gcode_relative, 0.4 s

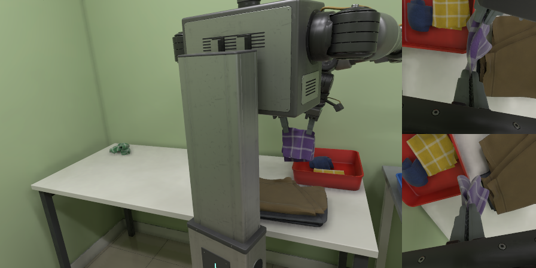R 423 -47 272, 10 21 -97, -98 -17 -14, 3. L 406 46 271, 16 -16 -97, -98 -17 -13, 3. Base. Camera -680 -436 636, 71 64 -30, 65 -76 -8

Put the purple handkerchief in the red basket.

T1 G91 G1 X11.2 Y-42.9 Z2.3 A-1.8 B0.5 C1.5 S0.0
T2 G91 G1 X8.5 Y-42.8 Z2.4 A0.5 B0.6 C2.0 S5.8
